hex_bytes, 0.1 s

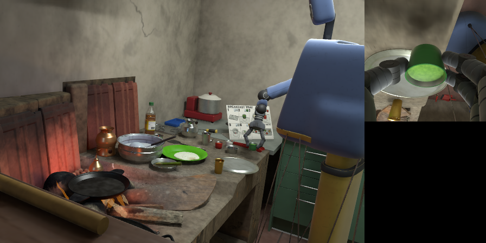R 550 645 2177, -17 91 -38, 91 0 -41, 47, tips 0 -35 176, 15 33 178, -15 35 178. Base. Camera 748, 2 23 97, 100 -8 0

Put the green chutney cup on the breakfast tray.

7D97FF7A7800800800C9E800800800800800800800800800800800800
